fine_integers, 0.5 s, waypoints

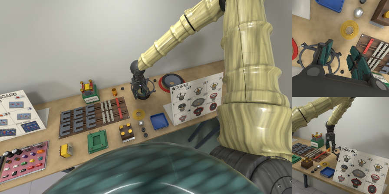R 658 -165 170, 1 0 -100, -2 100 0, 53. Base. Head -19 52. Camera 121 -26 845, 58 -20 -79, -33 -94 0
65824,-16475,17008,-366,31355,5,5291,0,0,0,-3343,9076

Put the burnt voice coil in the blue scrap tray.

78004,-22701,15753,-353,31311,-21,5179,-5,0,-4,-3340,9075
